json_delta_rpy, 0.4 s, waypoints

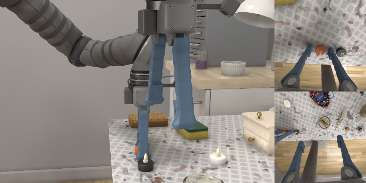R 492 0 190, 0 0 -100, 40 -92 0, 124. L 419 246 18, 0 -1 -100, 18 -98 1, 60. Camera 517 -479 321, -15 97 -21, 99 15 0

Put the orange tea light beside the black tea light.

{"right": {"position": {"x": -0.1, "y": 0.1, "z": 0.0}}, "left": {"position": {"x": 0.0, "y": -0.3, "z": 54.7}, "rotation": {"roll": 0.1, "pitch": -0.1, "yaw": 0.0}}}
